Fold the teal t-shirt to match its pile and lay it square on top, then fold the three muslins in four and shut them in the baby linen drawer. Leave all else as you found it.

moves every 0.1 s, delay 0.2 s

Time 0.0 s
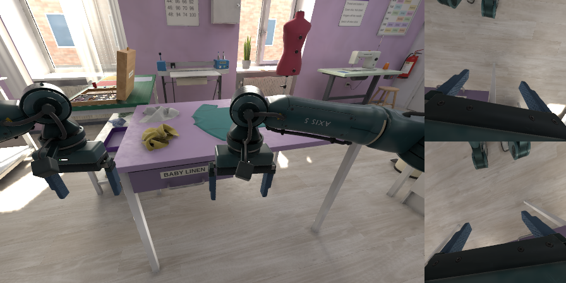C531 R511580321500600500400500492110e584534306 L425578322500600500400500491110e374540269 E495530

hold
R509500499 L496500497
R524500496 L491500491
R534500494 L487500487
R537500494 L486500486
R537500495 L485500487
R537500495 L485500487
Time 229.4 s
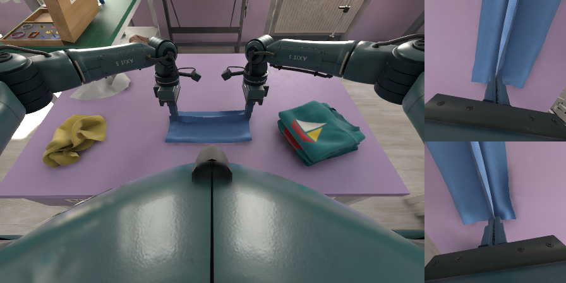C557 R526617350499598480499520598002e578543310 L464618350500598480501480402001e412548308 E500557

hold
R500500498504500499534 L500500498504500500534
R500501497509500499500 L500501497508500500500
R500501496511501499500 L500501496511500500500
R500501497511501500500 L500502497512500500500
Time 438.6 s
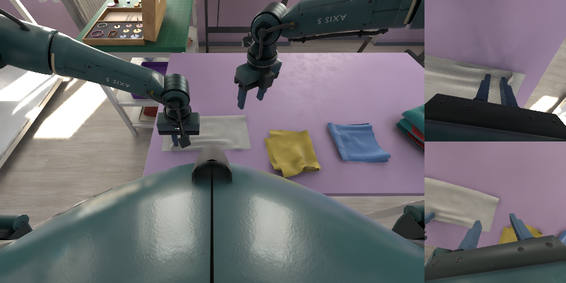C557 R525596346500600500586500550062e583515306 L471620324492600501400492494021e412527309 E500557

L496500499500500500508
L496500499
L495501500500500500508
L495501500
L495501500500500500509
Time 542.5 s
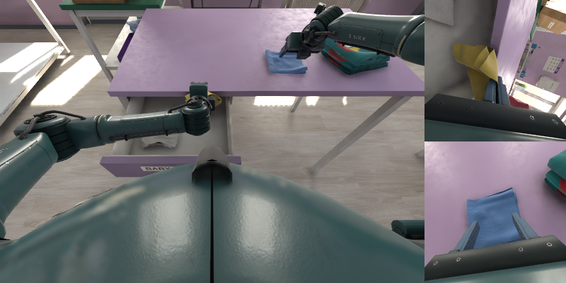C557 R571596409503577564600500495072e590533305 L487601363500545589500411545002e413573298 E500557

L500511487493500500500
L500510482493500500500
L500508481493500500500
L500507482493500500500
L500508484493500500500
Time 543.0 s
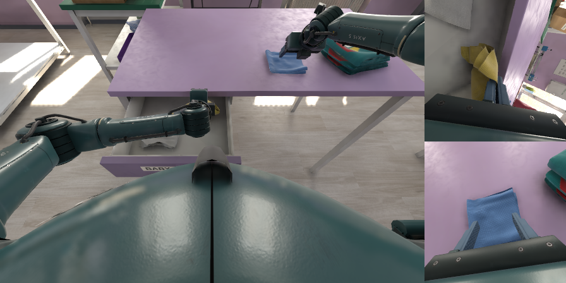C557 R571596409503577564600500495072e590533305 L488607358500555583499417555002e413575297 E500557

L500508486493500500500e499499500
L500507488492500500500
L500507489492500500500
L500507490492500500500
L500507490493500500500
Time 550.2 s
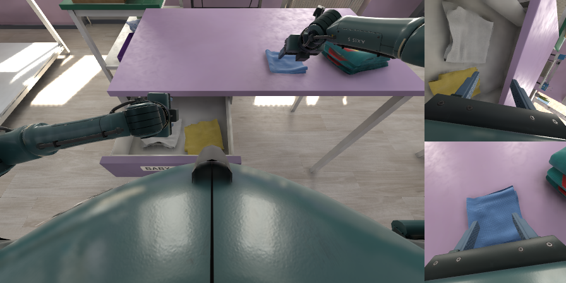C557 R570597408503576564600500495072e591533305 L461604345500567574500426567068e389568286 E500557

R500509499 L479499507510500500497
R500508499 L480500507510500500500
R500506500 L482500506508500500500
R499504500 L488500504505500500500
hold
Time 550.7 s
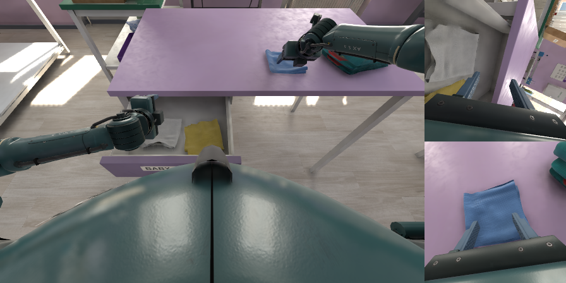C557 R570602408503576564600500495072e591535305 L451604349500552585500415552065e381567276 E500557

hold
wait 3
R500502500
R500503500
R500504500
R500504500
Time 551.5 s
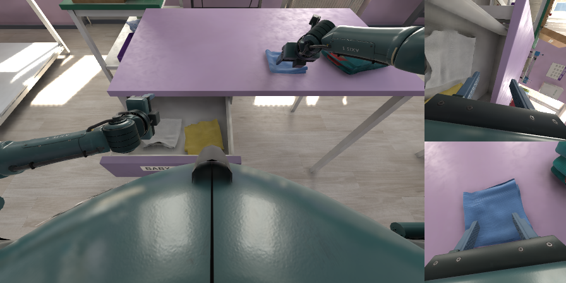C557 R570603408503576564600500495072e591536305 L448604350500550587500413550065e379566274 E500557

R500504500
R500503500
R500503500
R500504500
R500500500
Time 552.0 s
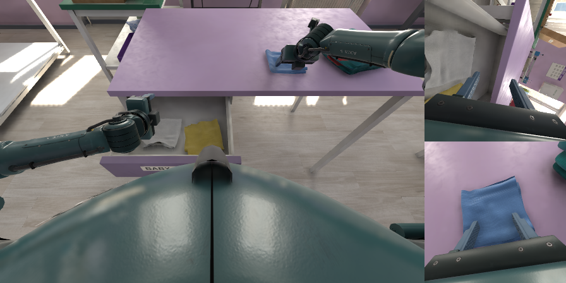C557 R570604408503576564600500495072e590537305 L449603350500550587500413550065e379566274 E500557

hold
hold
hold
hold
hold
hold
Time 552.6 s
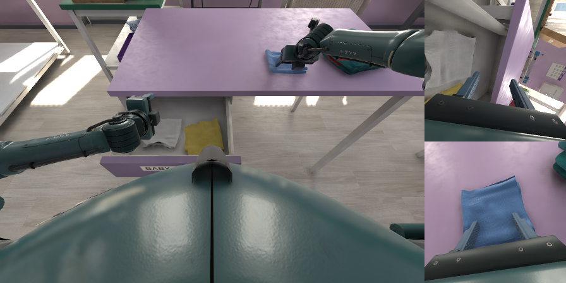C557 R570604408503576564600500495072e590537305 L449603350500550587500413550065e379566274 E500557

R497501500
R491501499
R484501498
R480502498
R478502498
R475502498
R472502497
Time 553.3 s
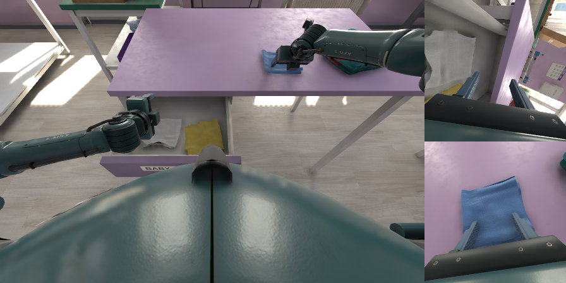C557 R565605407503576565600500495072e588536306 L449603350500550587500413550065e379566274 E500557

R470502497
R468502497
R467502497
R466502496
R465502495
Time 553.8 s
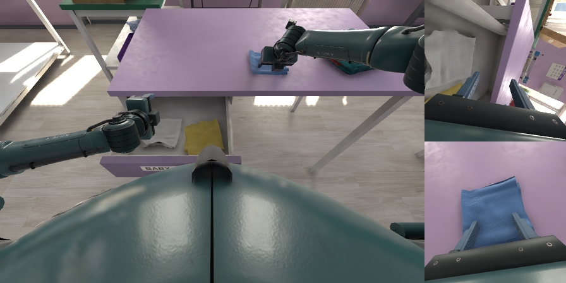C557 R550605406503576565600500495072e583536309 L448603350500550587500413550065e379566274 E500557

R464502495
R464502495
R464502494
R464502493
R464502493
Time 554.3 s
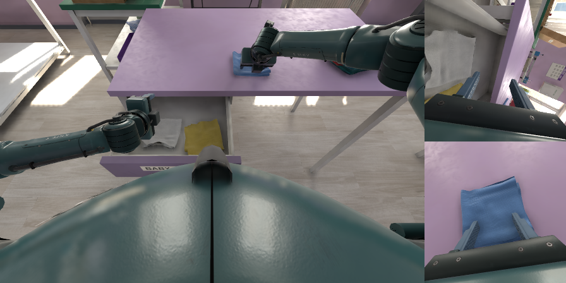C557 R533605403504576565600500495072e573536312 L449603350500550587500413550065e379566274 E500557

R465502493
R467503491
R468502490
R469502489
R471503488
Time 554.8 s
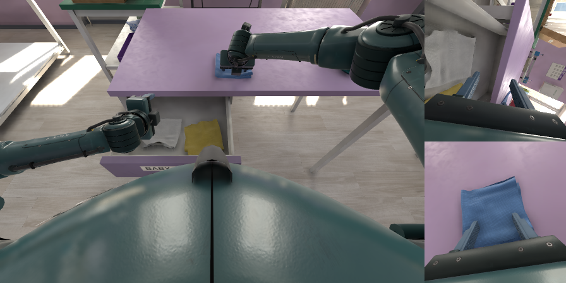C557 R515605400504576565600500495072e563537314 L449603350500550587500413550065e379566274 E500557

R473503487
R475503485
R477503484
R478503483
R480502483
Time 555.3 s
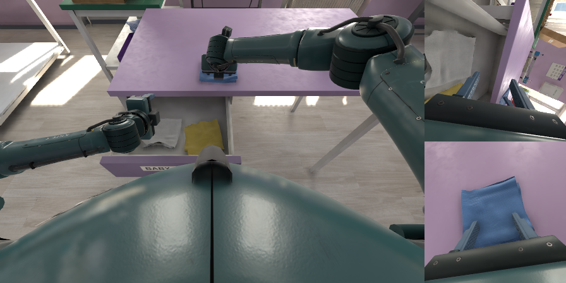C557 R501604393504576565600500495072e555538314 L449603350500550587500413550065e379566274 E500557

R482502482
R486502482
R488502481
R489502482
R491502483
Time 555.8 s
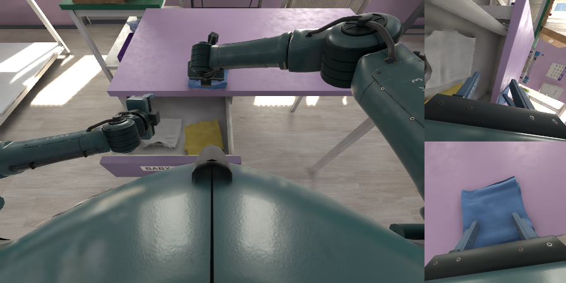C557 R491604385504576565600500495072e551537314 L449603350500550587500413550065e379566274 E500557

R494502485
R496502486
R498502490
hold
hold
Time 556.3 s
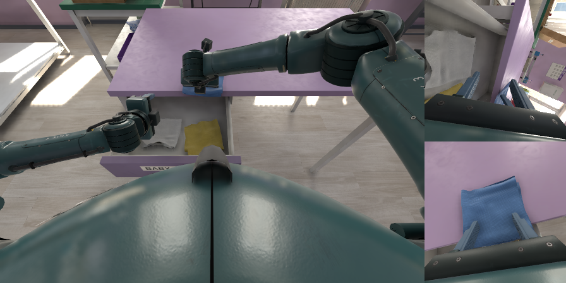C557 R487604376503576565600500495072e551536314 L448603350500550587500413550065e379566274 E500557

R500501500
R500492500
R500483500498499500503
R501477500
R502479500499500500504
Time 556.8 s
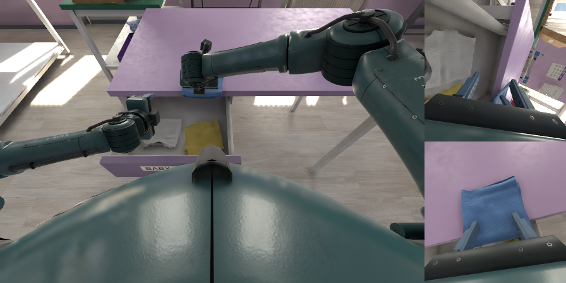C557 R487604375504576564600500495072e551535314 L448604350500550587500413550065e379566274 E500557

R505483500499500500500
R509485499499499500500
R516487497498499500500
R523488496498499500506
R529489495498498500500
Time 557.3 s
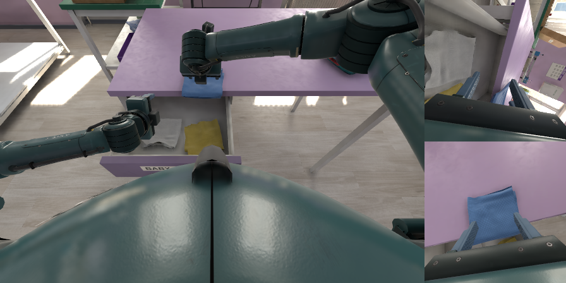C557 R489593375503578563600500496078e555530314 L449603350500550587500413550065e379566274 E500557

R533490494498498500503e534489494
R536491493498499500500e537488491
R537492492498499500503e537489489 L501500500
R536494491498499500500 L508501500501500500500
R534495491498498500503 L516501501502500500500
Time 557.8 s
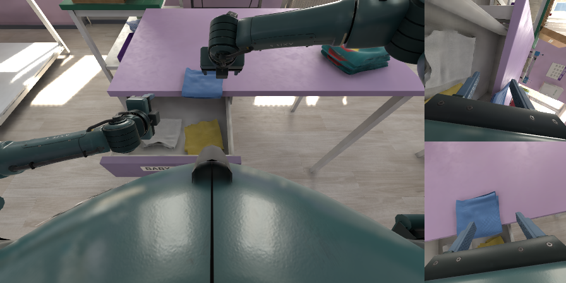C557 R502588372501580561600500499087e571524312 L448604350500550587500413550065e379566274 E500557

R531496490497498500500 L521502501503500500500
R529496489497498500503 L524501502503500500500
R527496488 L525501502503500500500
R527496487498499500503 L525502503503500500503
R527496486497498500500 L526502504504500500500
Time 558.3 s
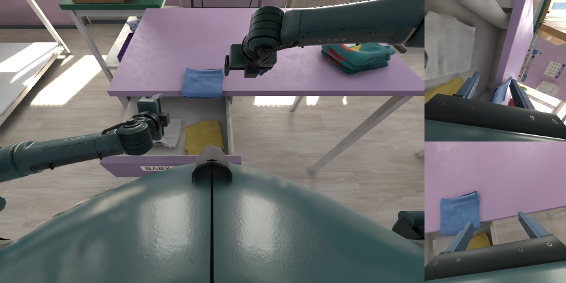C557 R521585367499582557600500502096e589522305 L457604350500547588500412547065e385571278 E500557

R526496485497498500503e524495482 L526502505504500500500
R525498484498498499500e524496481 L526502505503500500500
R524498483498498499503e522497481 L525502506503500500500
R523498483497499500500 L525501508503500500500
R523498483497499500500 L524501510504500500500
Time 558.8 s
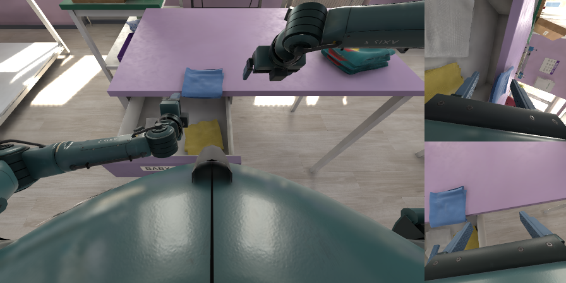C557 R534583360497584554600500505102e602520296 L469605352500542591500409542068e396578284 E500557

R521499483 L522502512503500500500e522504512
R520499483498498500505 L521502512503500500500
R519500484 L518501512502500500500
R517500486498499500500 L516501511502500500500
R510500491 L510500507
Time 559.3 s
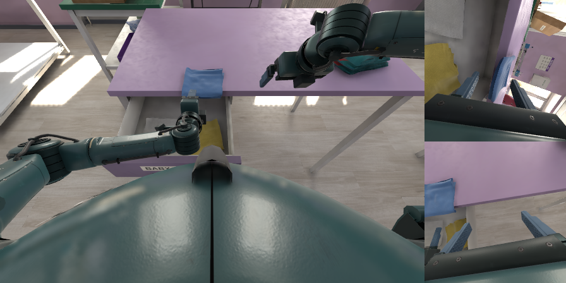C557 R547582350496586551600500508110e613521285 L482606358500536593500407536068e408581290 E500557

hold
hold
L499500500
hold
hold
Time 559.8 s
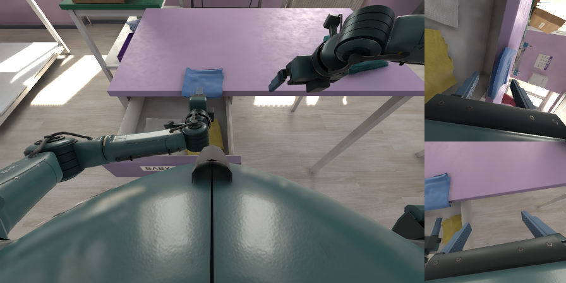C557 R551582346495587549600500509110e617522280 L487606361500534594500406534068e413582291 E500557

hold
R501500501
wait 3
L500501506
L500502513500500500495
L500502517
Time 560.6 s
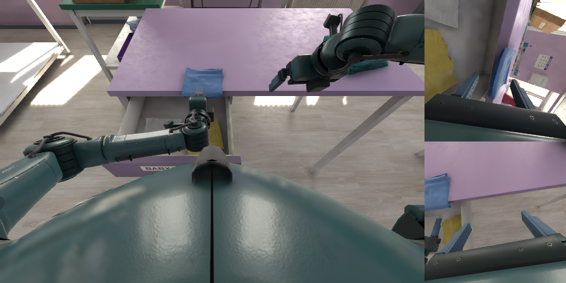C557 R551582347495587549600500509110e617522280 L487606361500534594500406534068e413582291 E500557

L500502518500501500493
L500502517
L500501515500500500496
L500499512
L500497508500500500490
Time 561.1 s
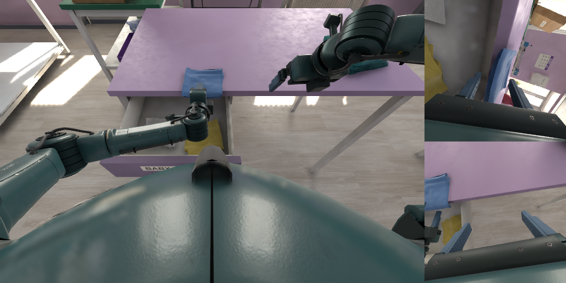C557 R551582347495587549600500509110e617522280 L486607370500534594500406534056e415581293 E500557

L500497503
L500497500500500500487
L500498497
L499498496500500500485
L500499496
